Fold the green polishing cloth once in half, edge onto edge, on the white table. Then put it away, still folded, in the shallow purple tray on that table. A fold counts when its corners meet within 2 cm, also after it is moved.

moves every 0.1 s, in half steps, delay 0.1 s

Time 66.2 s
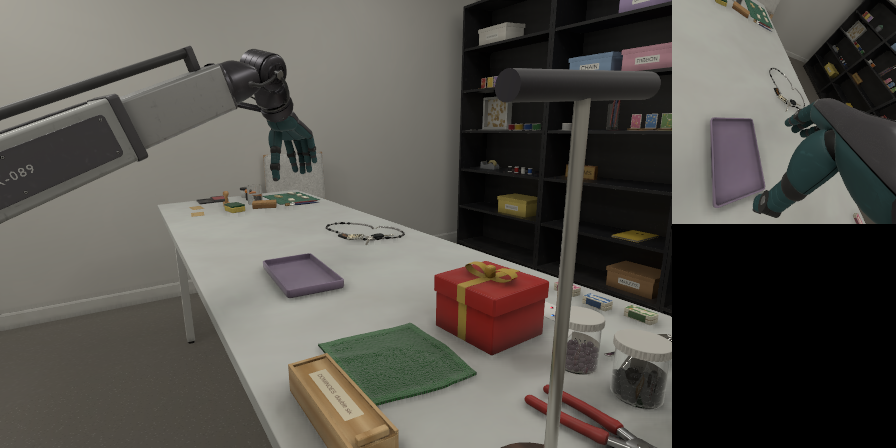C514 R472529489499600500532500595093t515490622i521603619m504605623r487605619l472601598e450486444

hold
R508504489500508500500t500504500i500497501m500496500r500496500l500498501
R520510471500518500500t500507500i500494502m500493500r500493500l500495503
R534518446500532500500t500510500i500491503m500490500r500490500l500493504
R547526426500546500500t500510500i500490503m500489500r500490500l500493503
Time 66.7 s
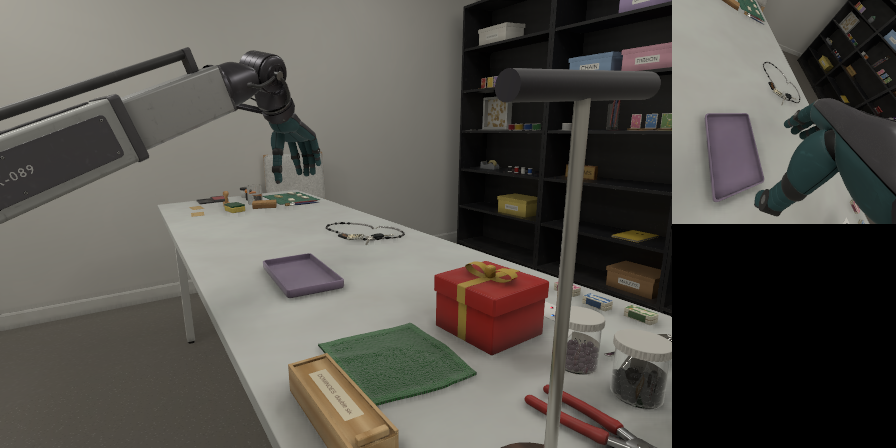C514 R475530484499600500541500591089t515496622i521599620m504600623r488600620l472598600e450487442

R555530415500554500500t500511500i500489502m500489500r500490500l501493503
R557530411500556500500t500511500i500489501m500489500r500489500l501493503
R557530411498556498500t500510500i500489501m500489500r500489500l500494502
R557530409498558498500t500507500i500490500m500489500r500489500l500493502
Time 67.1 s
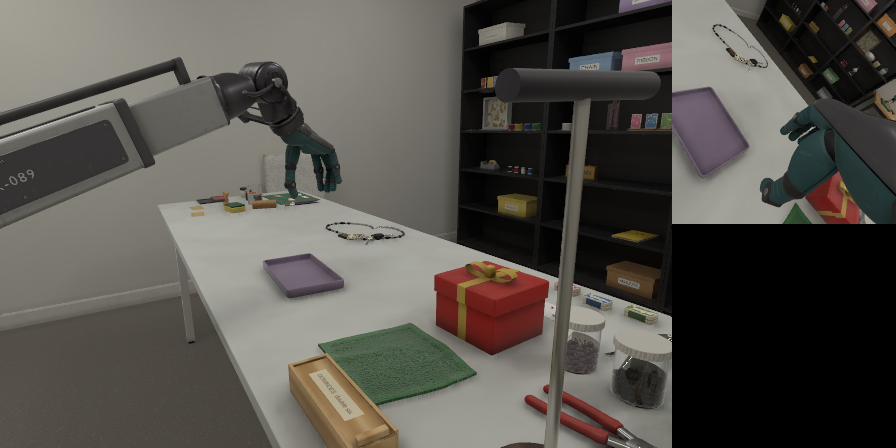C514 R486536466499600501572500569062t515509622i521585623m504586623r488586620l472589604e451493430

R557530411498558500500t500506500i500490500m500489500r500490500l500492502
R559530409498556500500t500505500i500491500m500490500r500490500l500493502
R557530411498556498500t500506500i500496500m500495500r500495500l500493502
R557530411498556498500t500507500i500496500m500496500r500496500l500492501
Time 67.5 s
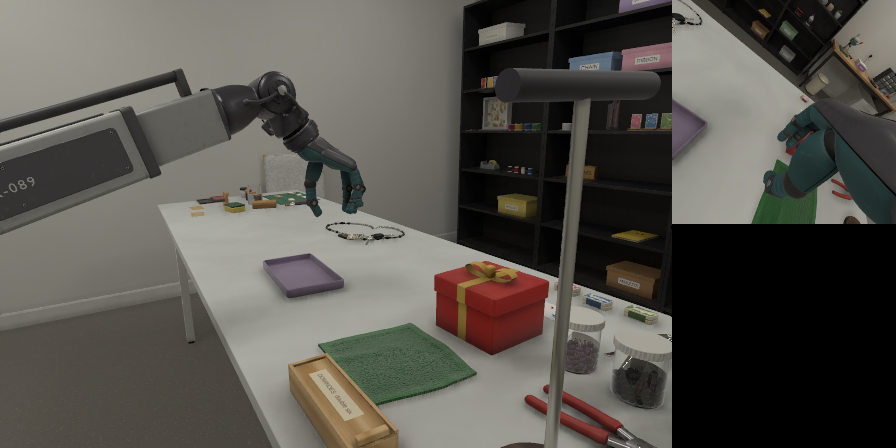C514 R499543446499600501594500534041t515517622i521573623m504572623r488573620l472580607e454498421

R557530411498556500500t500507500m500498500l500496501
R559530413498556500500t500506498i500493499m500496499l501496500
R559530413498556500500t500500499i500499500m500499500
R557530411498556500500t500500499
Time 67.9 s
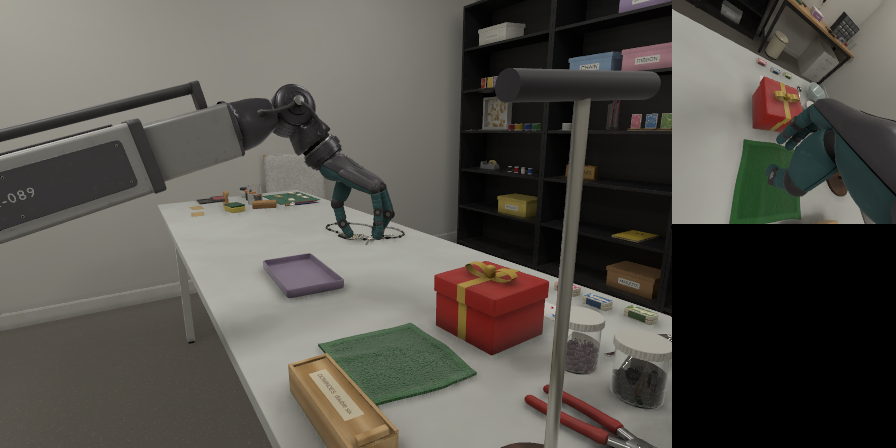C514 R513550425499600501599501487029t515524621i521568623m504569623r488571620l473573608e463505412

R557530411498558500500t500501501m500501500
R557530413498556500500m500501500
R557532413498556500500
R555536415498558500500
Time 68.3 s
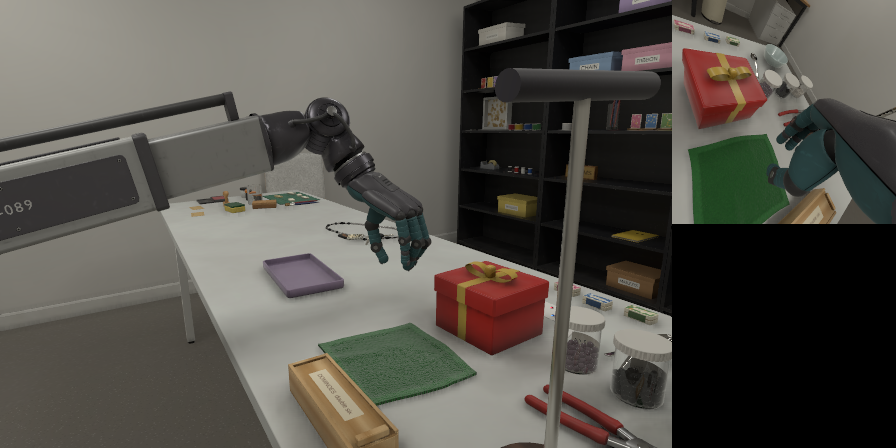C514 R523556408499600501588501453030t515525622i521570623m504570623r488571620l473572607e473508408

R549544424498558500500
R542560435498556500500
R529570452498552500500
R519574468498546500500
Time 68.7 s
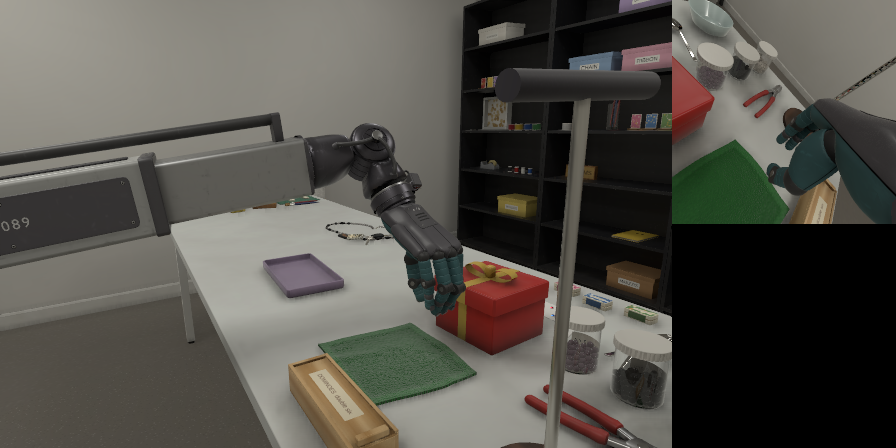C514 R533569391500600501558501418029t515525622i521570623m504570623r488571620l473572607e491520403

R511566479498538500500
R508554489498528500500
R503534494498518500500
R500514498
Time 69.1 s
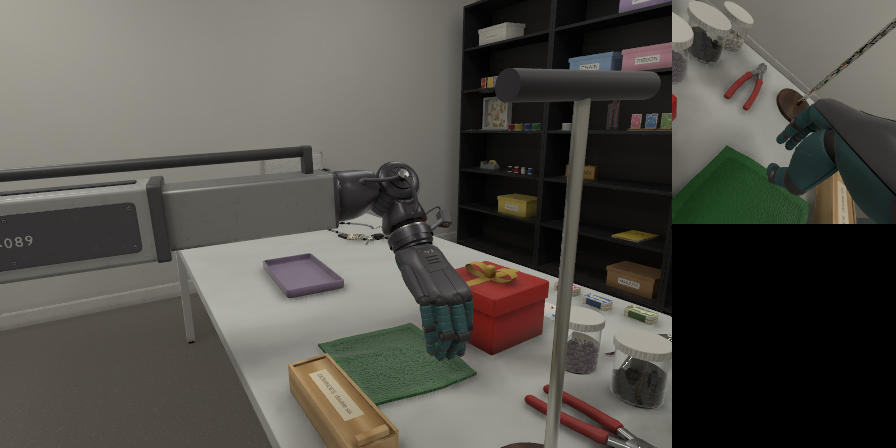C514 R535581388500600500538500408029t515525622i521570623m504570623r488571620l473572607e497530404

hold
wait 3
R499500504
R499498506
hold
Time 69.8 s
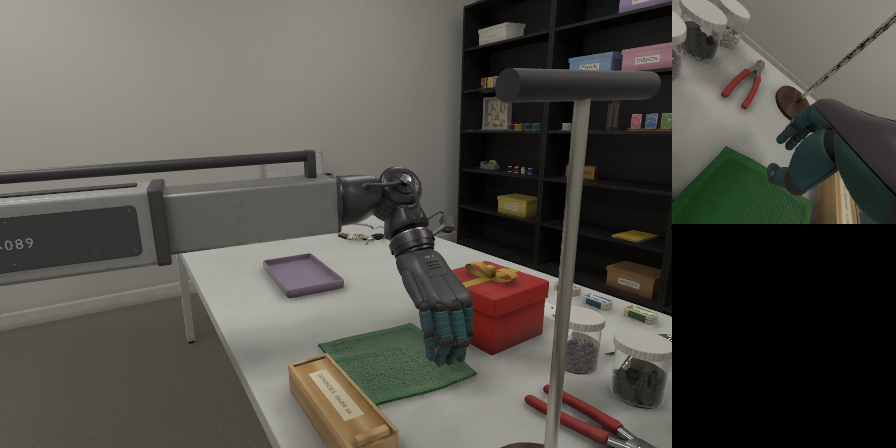C514 R535581388500600500538500407029t515525622i521570623m504570623r488571620l473572607e497530404

hold
R502504502
R503528510
R505554521
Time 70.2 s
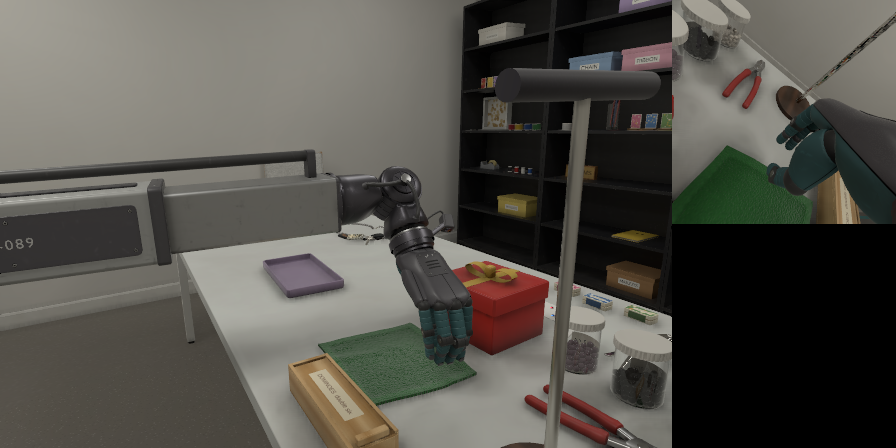C514 R535581388500600500538500407029t515525622i521570623m504570623r488571620l473572607e497530404

R503558519
R503542510
R499524504
hold
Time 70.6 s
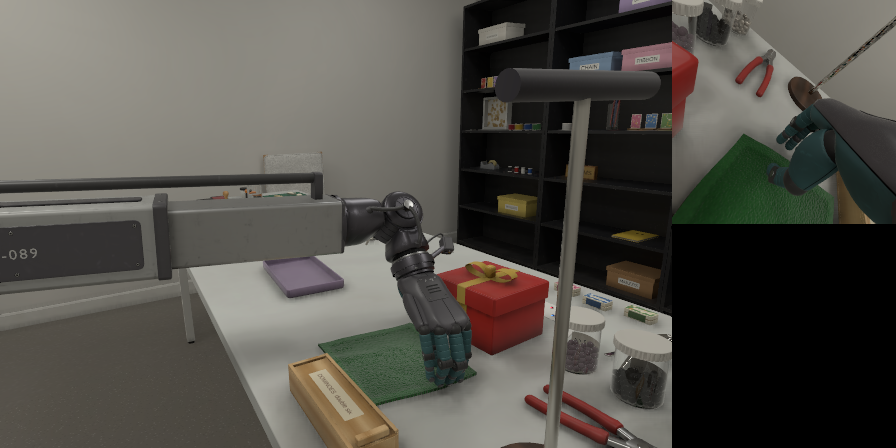C514 R536593391500600500538500407029t515525622i521570623m504570623r488571620l473572607e498540407

hold
hold
R500500502
R500502502
R500504502
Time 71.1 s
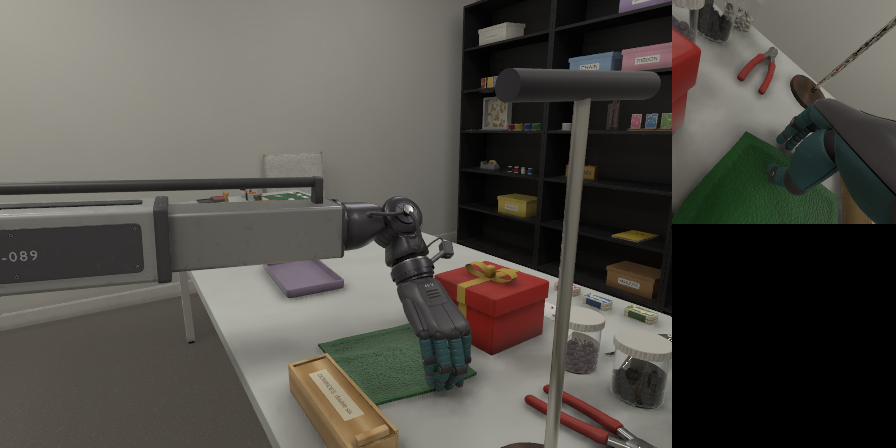C514 R536593391500600500538500407029t515525622i521570623m504570623r488571620l473572607e498540407

R500506502
R500506502
R500506502
Rt500499500
hold
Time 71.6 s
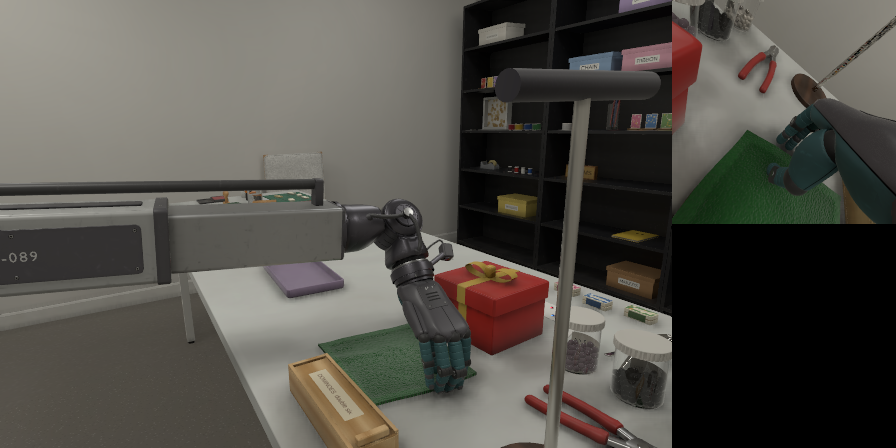C514 R536594391500600500538500407029t515526622i521570623m504570623r488571620l473572607e498541407

hold
Rt499499500
Rt499498500
hold
Rt499498501
Rt500502501i500495500m500497500r500495500l500494500
Rt500505501i500494500m500493500r500494500l500492500
Rt500509500i500493499m500495500r500494500
Rt500505500i500494499m500495500r500494500l500495500
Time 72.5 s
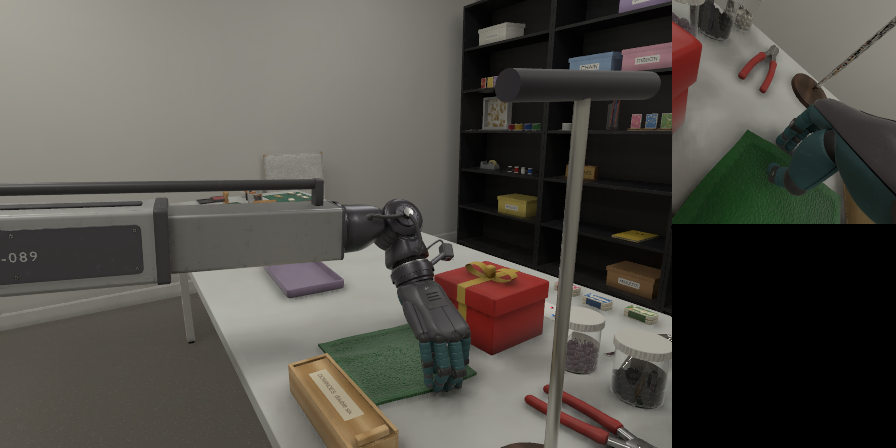C514 R536594391500600500538500407023t515527622i521565623m504565623r488566620l473566608e498541407

Rt500505500m500495500r500495500
Rt500504500
Rt500501500i500503501m500499500r500498500l500498500
Rt501513496i499495499m500497499r500496500l500496500
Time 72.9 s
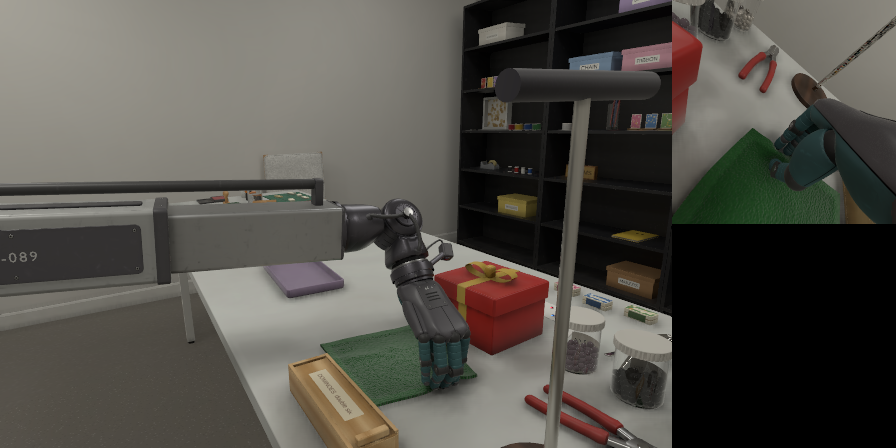C514 R536594391500600500538500407013t515532622i521560622m504560623r488561620l473562608e498541407

R500506500t503524489i499488496m500493497r500496500l500496500
Rt503526487i499485495m500492496r500496500l500497500
Rt502516493i500490497m500493498r500497500l500497500
Rt502513494i500491497m501494498
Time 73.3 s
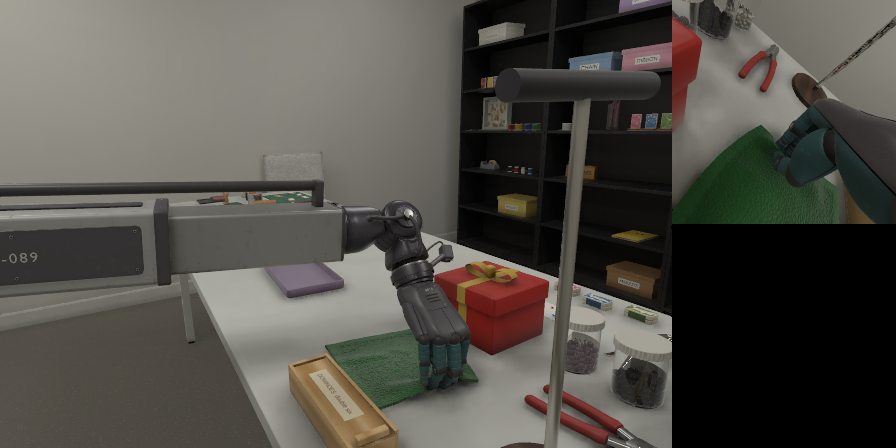C514 R536595391500600500538500407001t516542619i520558622m504558622r488556620l472558608e498542407

Rt501512495m501495498
Rt501509497i500493498m501495499r500499500l500499500
Rt500506498i500494499m500496499l500499500
Rt501513494i499490497m500494498
Rt503524487i499483494m500490496r500499500l500499500
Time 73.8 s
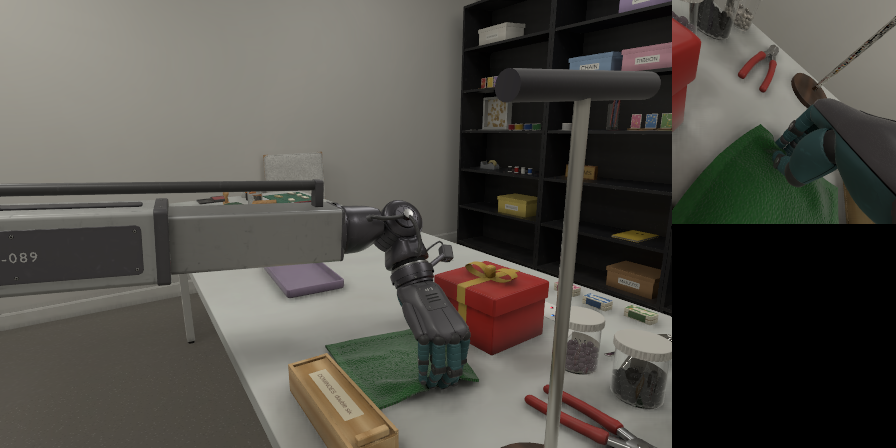C514 R536594391500600500538500407001t516542619i521558622m504558623r488554620l472556607e498542407

Rt504527485i499481493m501489495l500499500
hold
R499496506t504527484m501490495r500498500l500498500
R499488510i499480492m500489495
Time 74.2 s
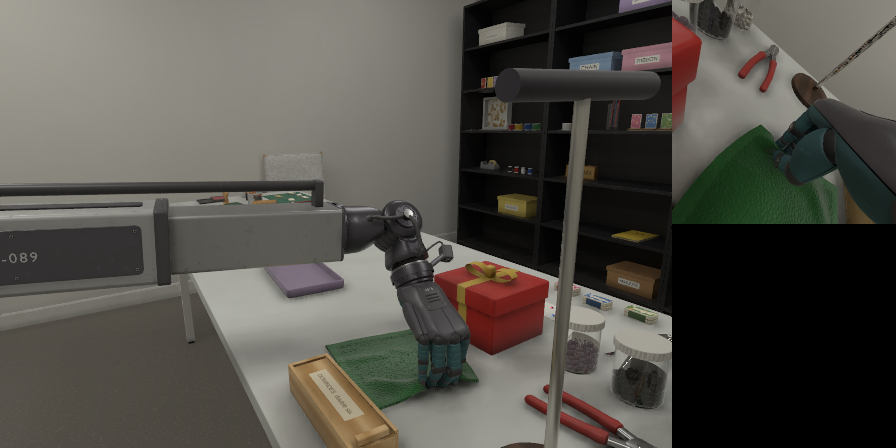C514 R536594391500600500538500407000t516543619i521558622m505556623r488553620l472555607e498541407

R493474519496502499500
R490462531494502497500t504527484
R486458542492500497500
R481462550492500497500
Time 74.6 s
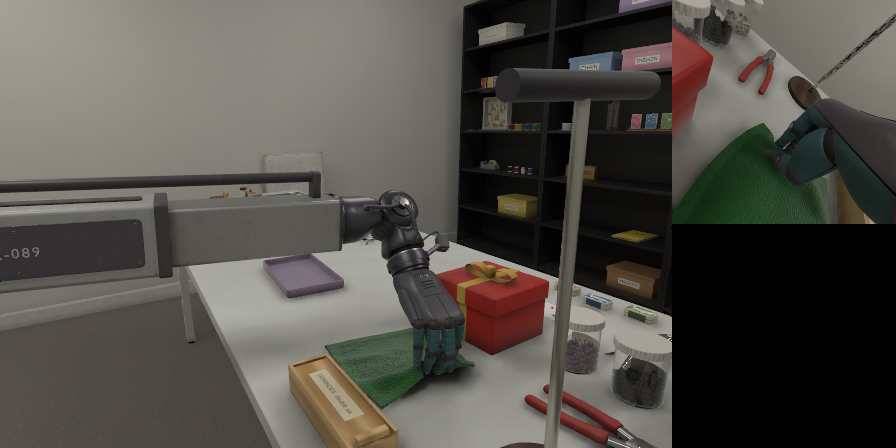C514 R534588395501600497537497407000t517544619i521559622m504556623r488551620l472553607e496536413

R478470557492502497500
R477478561492502497500
R477490565490502497500
R477502565488502496500
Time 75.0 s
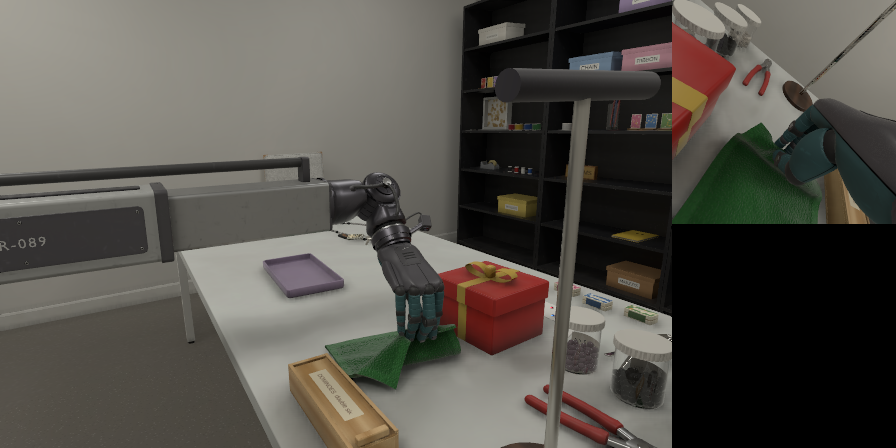C514 R530582407504600491536490407000t517544619i521559622m504556623r488551620l472553607e491534427

R479514562490502497500
R483520552492500497500
R486524540494500499500
R490520527496502499500
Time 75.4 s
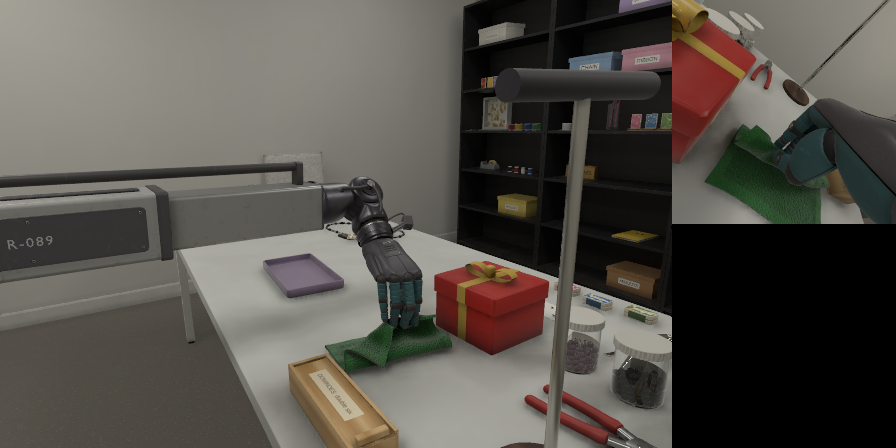C514 R525586419506599484535483408000t517544619i521559622m504556623r488551620l472553607e488539439

R494514517
R497508508498500500500
R500502502
hold
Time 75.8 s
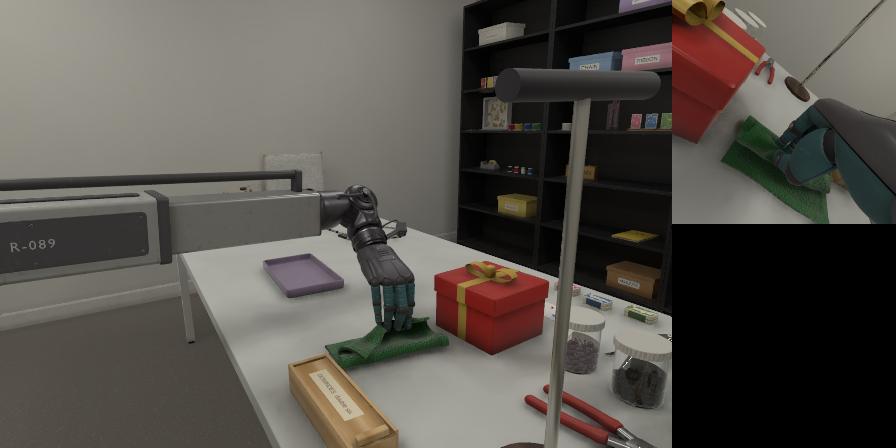C514 R524588422506598482534481408000t517544619i521559622m504556623r488551620l472553607e487541441

hold
hold
hold
R500500500
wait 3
R503502496
R505504493498502498500
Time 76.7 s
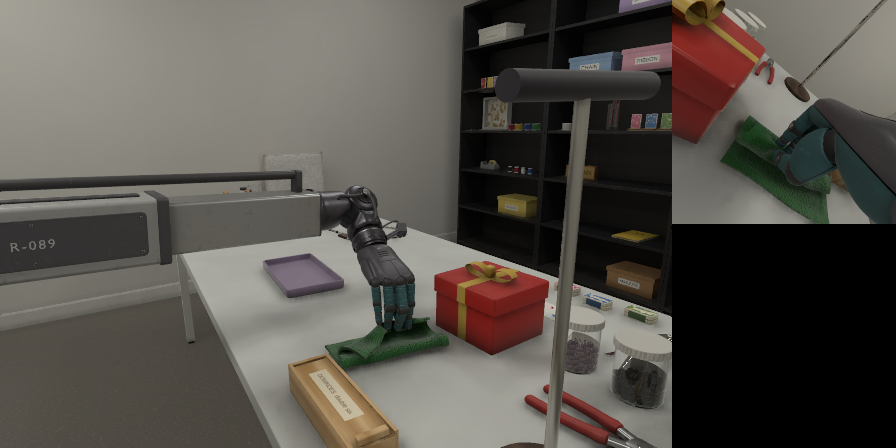C514 R524588422506598482535481408000t517544619i521559622m504556623r488551620l472553607e487542441

R505508491496502497500
R505510495496502497500
R503510496496500499500
R500508500
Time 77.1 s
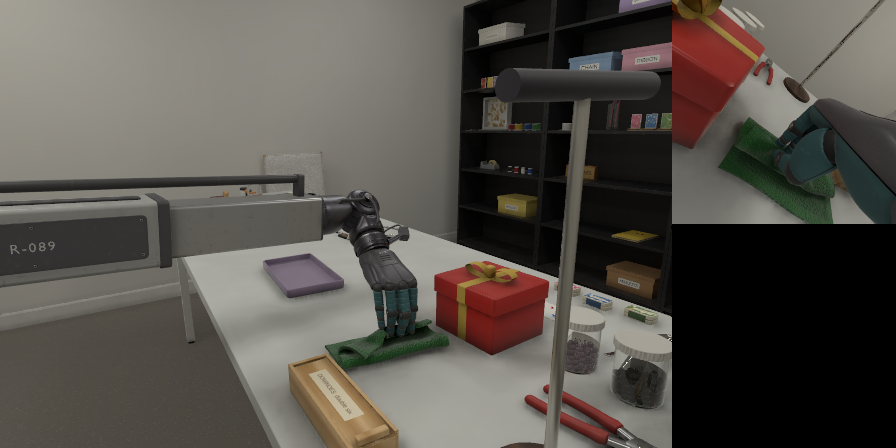C514 R525590420508598480533479408000t517544619i521559622m504556623r488551620l472553607e488543440

R500506502498500500500
hold
hold
hold
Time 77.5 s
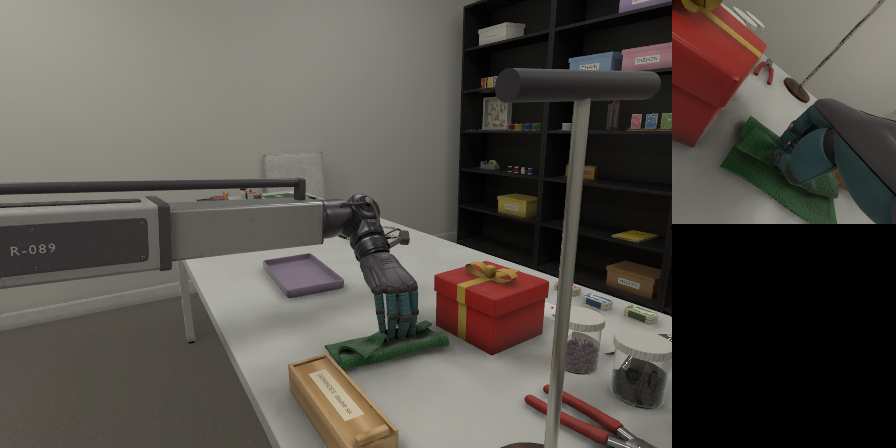C514 R525591420508597479533478408000t517544619i521559622m504556623r488551620l472553607e488545441

R503484494504500501500
R506468487508500503500
R510460475510500503500
R513462467512500504500
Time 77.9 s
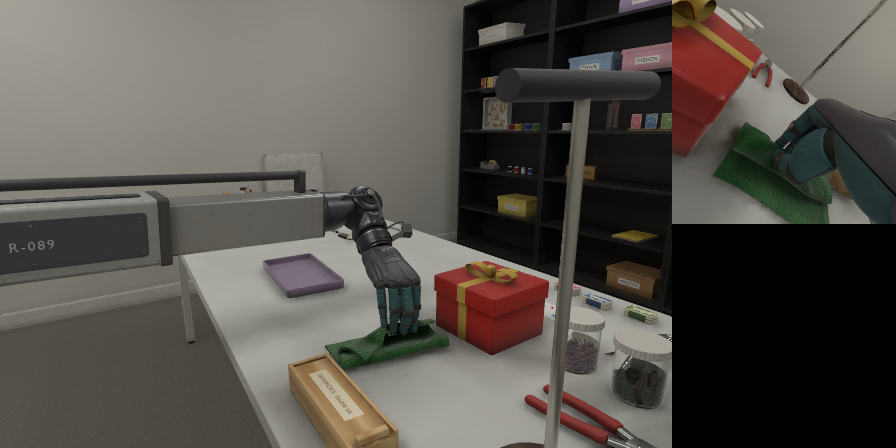C514 R527586417506598484534482407000t517544619i521559622m504556623r488551620l472553607e489539436

R513472465512500504500
R512482471508500503500
R508492485504500501500
R503496496
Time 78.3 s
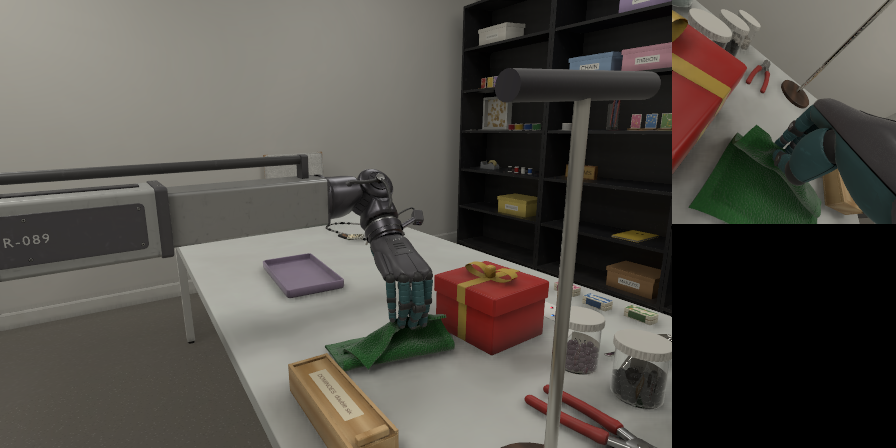C514 R529581411504599490534489407000t517544619i521559622m504556623r488551620l472553607e492533429

hold
hold
hold
R494506513496500499500
R488512525492500499500
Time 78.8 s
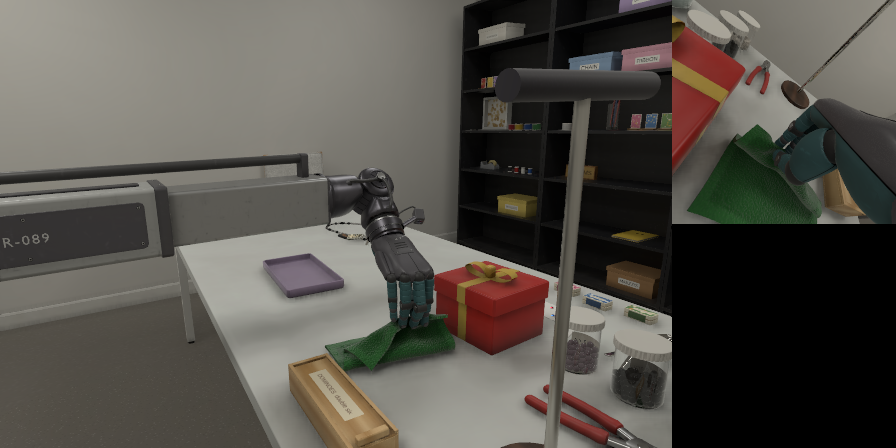C514 R529582412504599489534488407000t517544619i521559622m504556623r488551620l472553607e492534430

R487518533490500499500
R487524535490500497500
R488528531492500497500
R491528523
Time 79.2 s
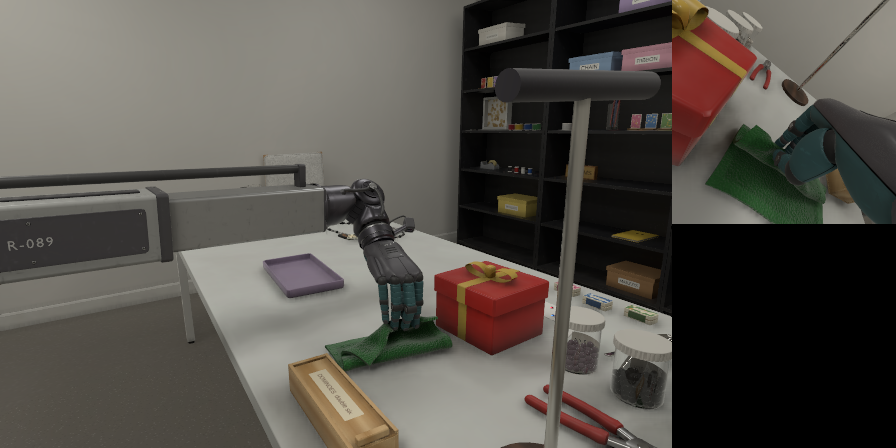C514 R526586417506598483534482408000t517544619i521559622m504556623r488551620l472553607e489538436

R494526515496502499500
R496522512
R499510508498500500500
hold
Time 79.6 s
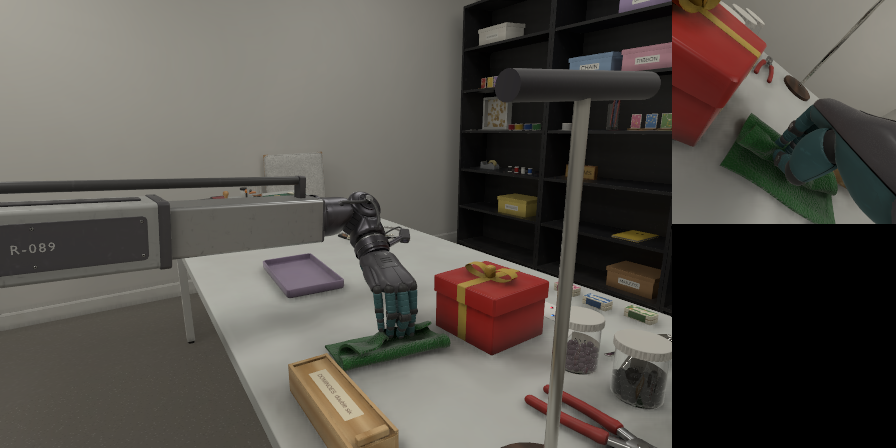C514 R525591420507598481533480408000t517544619i521559622m504556623r488551620l472553607e488544440

hold
hold
hold
hold
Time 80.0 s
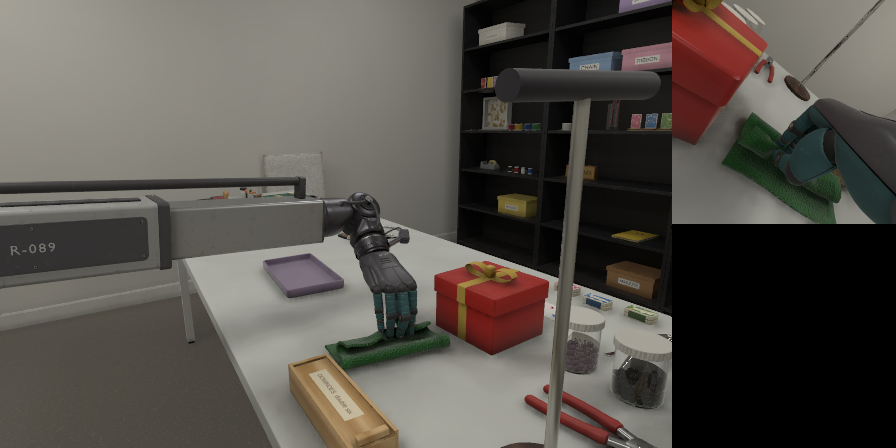C514 R525591420507598480533479408000t517544619i521559622m504556623r488551620l472553607e488544441

hold
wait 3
Rt502516491i499488496m500497497r499506501l499506501
Rt499491501i499506501m500511500r499518501l498518501
Rt498473503i499519501m500523500r500526500l500523500
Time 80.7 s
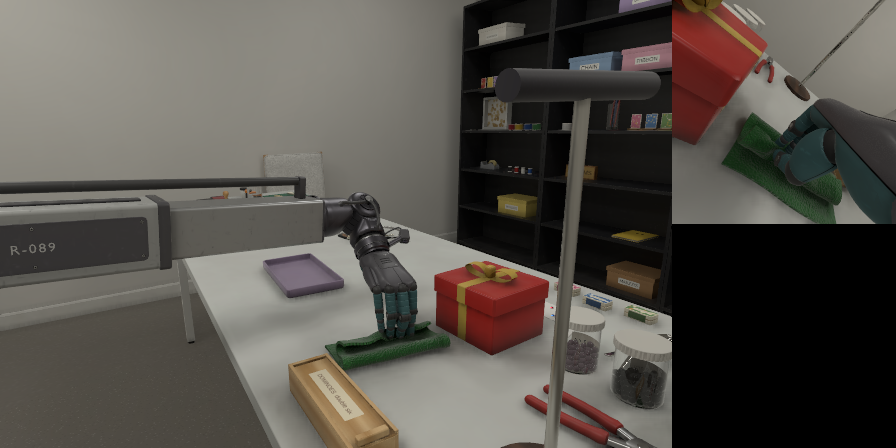C514 R525591420507598480533479408001t516543619i521560622m504559622r487558621l471560608e488544441

Rt498468503r501523499l501521498
Rt499476502i500517500m500515500
Rt500490500i500508500r500506499l501508498
Rt500498500
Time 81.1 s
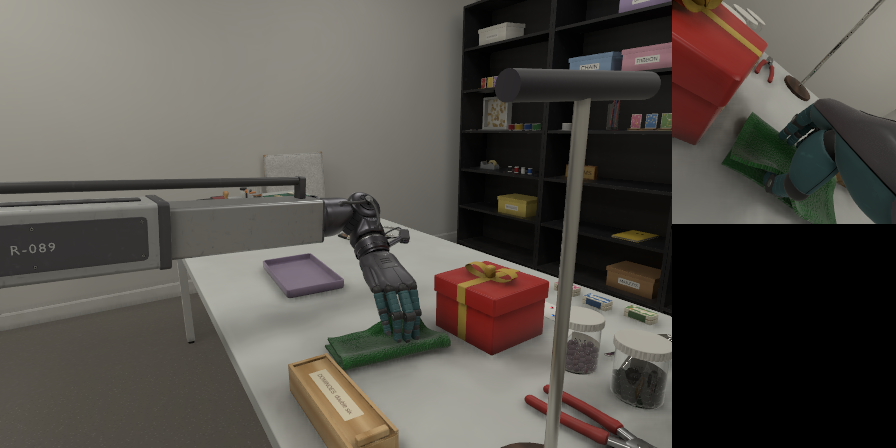C514 R525591420507598480533479408051t515514622i521580623m504580623r488580620l472580607e488544441

hold
Rl501500500
Ri500499500l500500501
hold
R498500502
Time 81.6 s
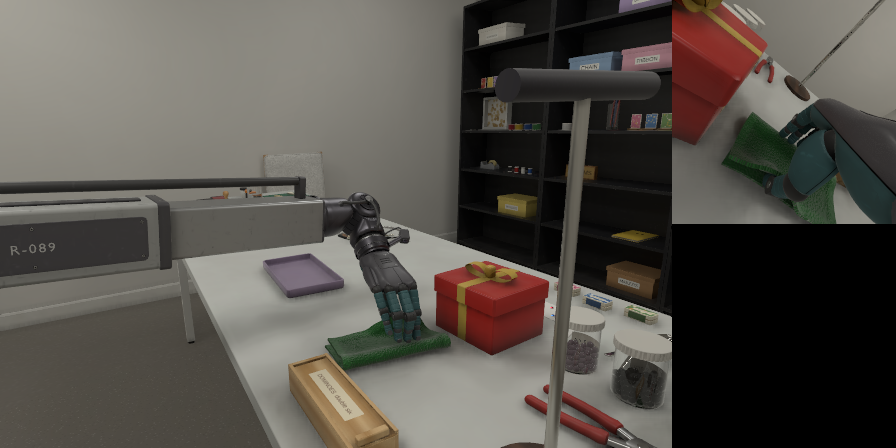C514 R525591420507598480533479408054t515513622i521582623m504582623r487582619l473583606e488544441

R491498507508500503500
R482496514515500506500
R473492522523498507500
R463488531529498510500
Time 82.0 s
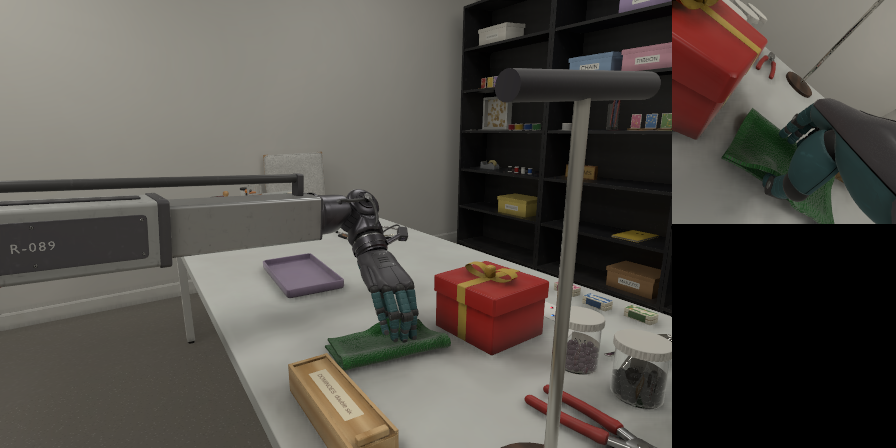C514 R523591422505599486533485407053t515513622i521581623m504582623r487582619l472583606e487542440

R462486537529500510500
R466484540525498510500
R475480537519486509500
R483474534511472506500
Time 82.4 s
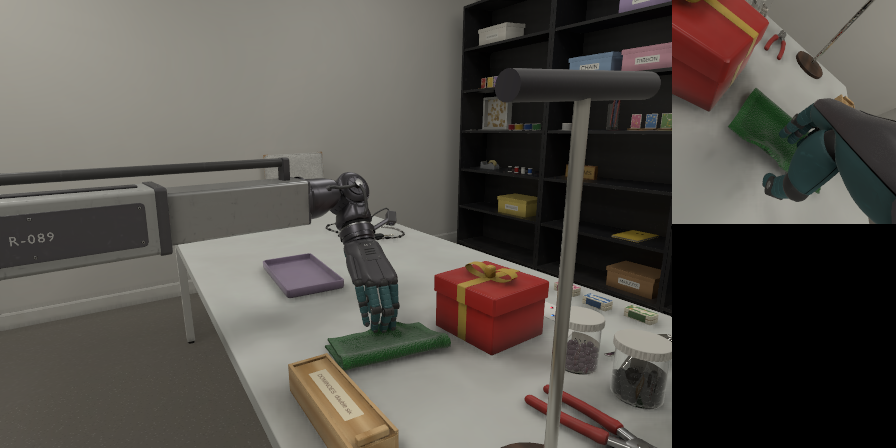C514 R514587431497600507536508407053t515513622i521581623m504582623r487582619l472583606e481533438

R494470525502456500500
R504470517496444497500
R511474508495438495500
R516480500495438493500
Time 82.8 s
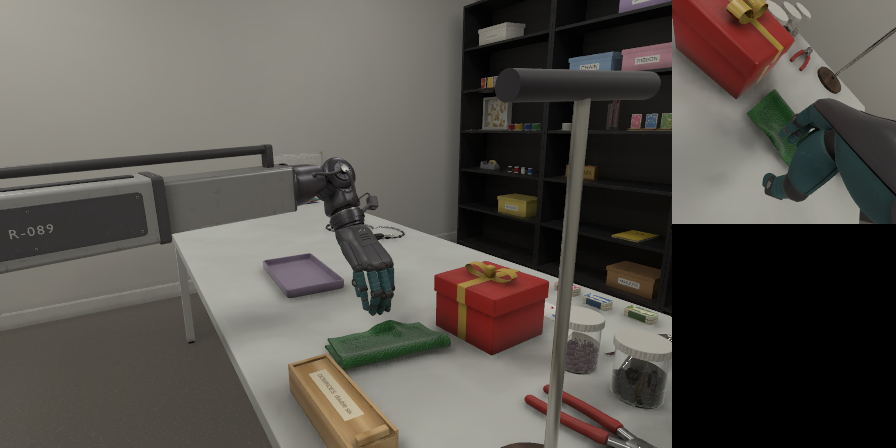C514 R513582435494600508561510421053t515513622i521581623m504582623r487582619l472583606e476529437

R522490487495438493500
R526500475495436493500
R529506470497438493500
R531506470499440492500
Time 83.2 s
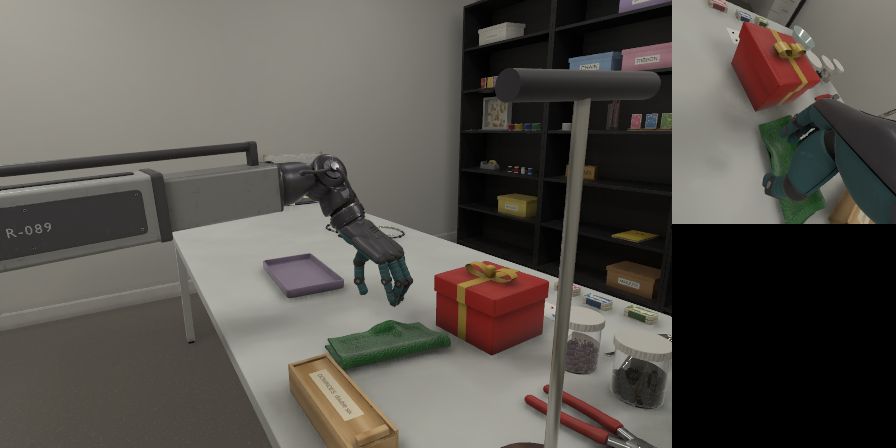C514 R519579432496600501593504463053t515513622i521581623m504582623r487582619l472583606e472528423

R531506470499440492500
R529506468499438492500
R529506470501444492500
R524504473501452492500
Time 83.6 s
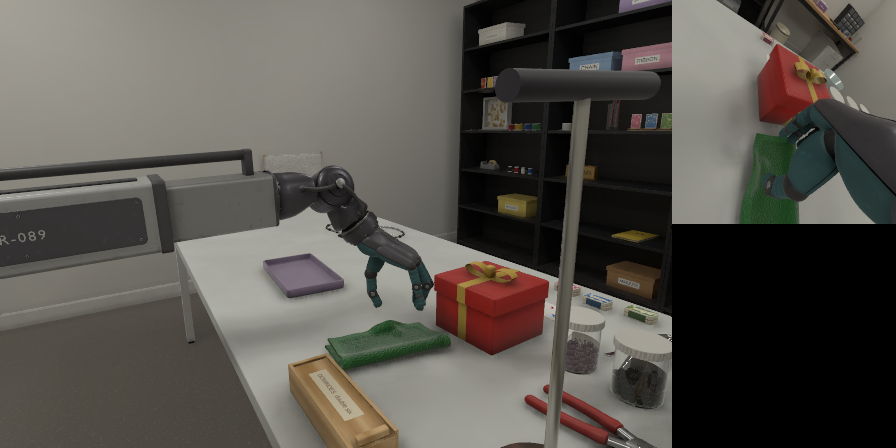C514 R525580425501600500600499508053t515513622i521581623m504582623r487582619l472583606e475530407

R519504480501460494500
R514504486501470496500
R509502493500484498500
hold
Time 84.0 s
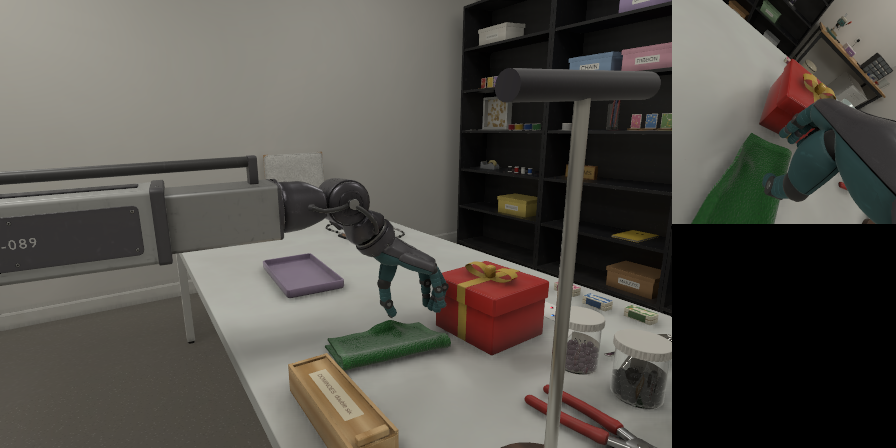C514 R529581421505600502594495534053t515513622i521581623m504582623r487582619l472583606e478531399

hold
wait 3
R500502502
hold
hold
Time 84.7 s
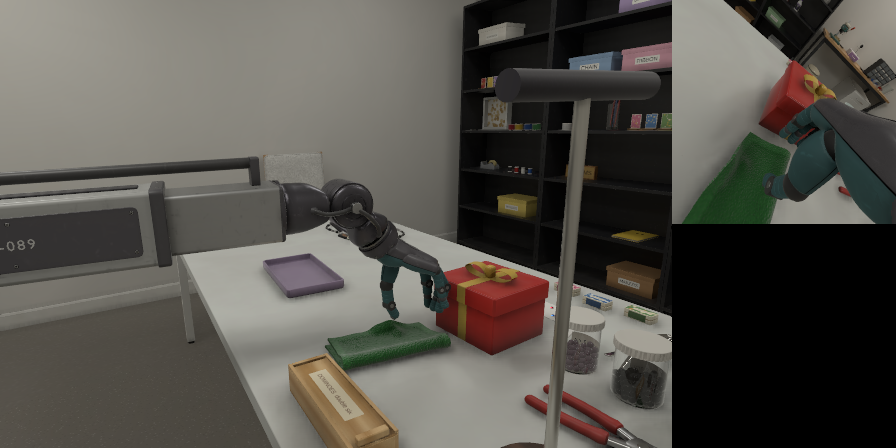C514 R529581421505600502594495534053t515513622i521581623m504582623r487582619l472583606e478532399

hold
R495526505500502500500
R495550509500504500500
R497552510500504500500
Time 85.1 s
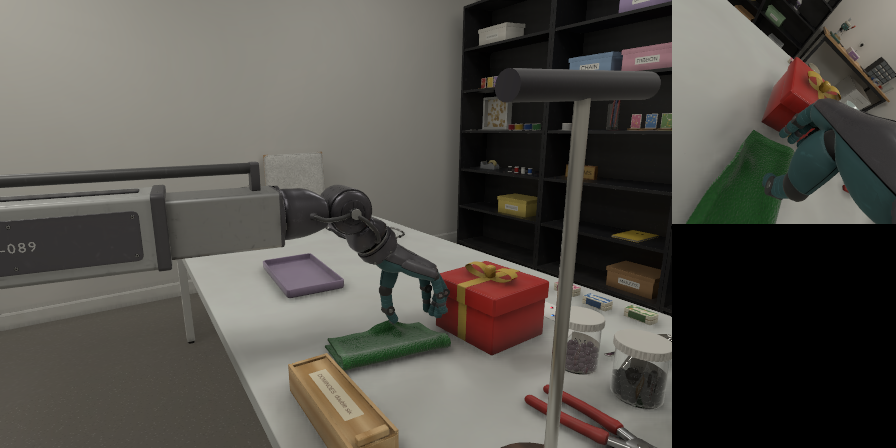C514 R529585422505600502594495533053t515513622i521581623m504582623r487582619l472583606e478533399

R497540506
R498520502
hold
Rt500504499i500502500m500499500r500498500l500498501
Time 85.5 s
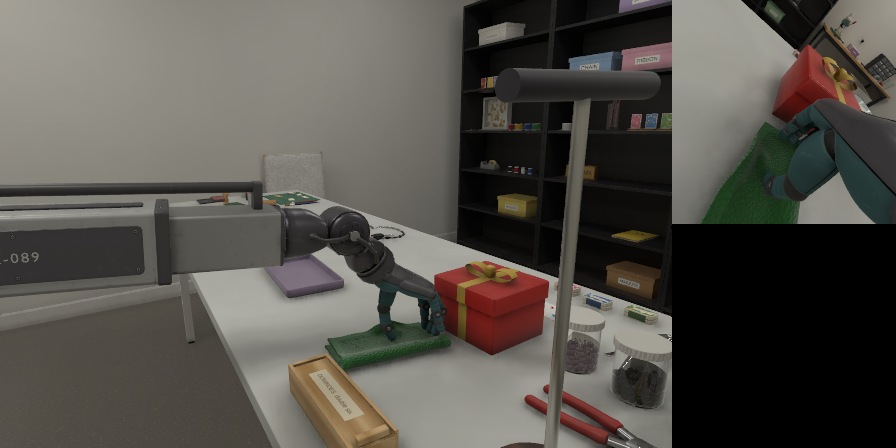C514 R528592422505600502595495532053t515513622i521581623m504582623r487582619l472583606e477541400

R502500502t501509499i500499500m500498500r500496500l500496501
Rt501511498i500498500m500497499r500497500
R500500502i500497500
R500500502t500503500m500498500r500499500
